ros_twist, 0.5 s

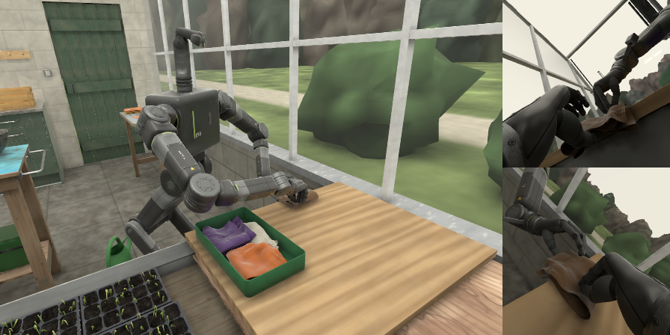R 447 91 790, 5 37 -93, 14 92 37, 0, tips 13 43 123, 21 48 125, 4 48 125, -13 47 122, -28 49 109. L 404 160 795, 83 -50 -27, -23 14 -96, 47, tips 15 -10 125, 21 -79 126, 4 -66 126, -13 -68 122, -28 -64 109. Base. Camera 772 -1008 1379, -40 84 -36, 91 42 -4

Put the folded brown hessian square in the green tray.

right_twist: {linear: {x: 0.000, y: 0.000, z: 0.000}, angular: {x: 0.00, y: 0.00, z: 0.00}}
right_gripper: {position: 0.000}
right_thumb: {thumb_x: 0.000, thumb_y: 0.000, thumb_z: 0.000}
right_index: {index_x: 0.000, index_y: 0.000, index_z: 0.000}
right_middle: {middle_x: 0.000, middle_y: 0.000, middle_z: 0.000}
right_ring: {ring_x: 0.000, ring_y: 0.000, ring_z: 0.000}
right_little: {little_x: 0.000, little_y: 0.000, little_z: 0.000}
left_twist: {linear: {x: -0.005, y: 0.001, z: -0.011}, angular: {x: 0.00, y: 0.00, z: 0.00}}
left_gripper: {position: 0.023}
left_thumb: {thumb_x: 0.000, thumb_y: -0.023, thumb_z: 0.000}
left_index: {index_x: 0.002, index_y: 0.021, index_z: 0.000}
left_middle: {middle_x: 0.000, middle_y: 0.019, middle_z: 0.000}
left_ring: {ring_x: 0.000, ring_y: 0.016, ring_z: 0.000}
left_little: {little_x: 0.001, little_y: 0.016, little_z: 0.000}
cmd_vel: {linear: {x: 0.000, y: 0.000}, angular: {z: 0.000}}
